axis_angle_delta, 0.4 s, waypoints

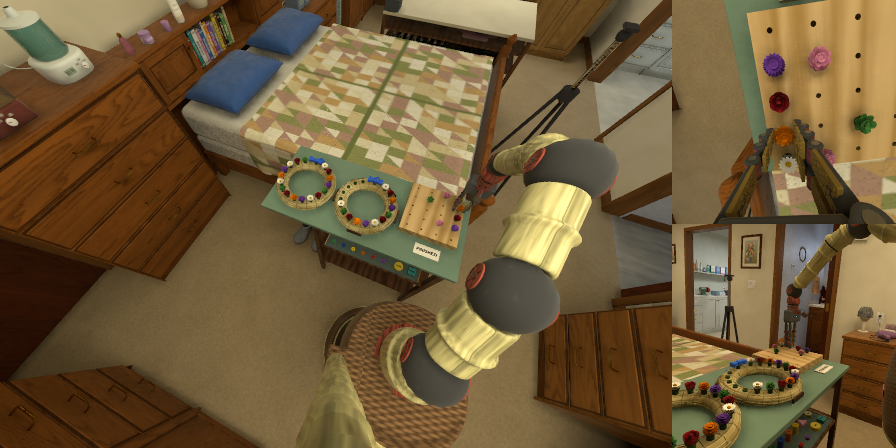R 673 -191 866, -1 0 -100, 23 97 0, 29. Base. Camera 41 205 1717, 43 12 -90, 26 -97 0

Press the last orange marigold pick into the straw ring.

position: -0.2 1.1 4.7; gripper: 2.3
base: 0.0 0.0 0.0
